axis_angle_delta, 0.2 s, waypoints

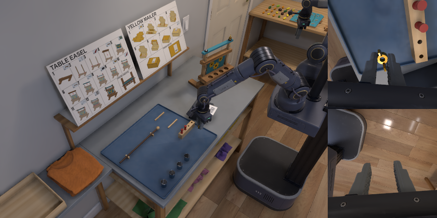R 229 -375 306, -1 -1 -100, 37 -93 1, 36. L 390 544 98, 0 -1 -100, 94 -34 1, 15. Base. Camera -62 1449 1159, 45 -58 -69, -79 -61 0

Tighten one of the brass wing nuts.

right position: 5.5 4.9 1.0; rotation: 0.05 -0.01 1.00 11.5
left position: 4.3 -7.0 6.8; rotation: -0.16 -0.10 0.98 2.5; gripper: 0.0
base: 0.0 0.0 0.0
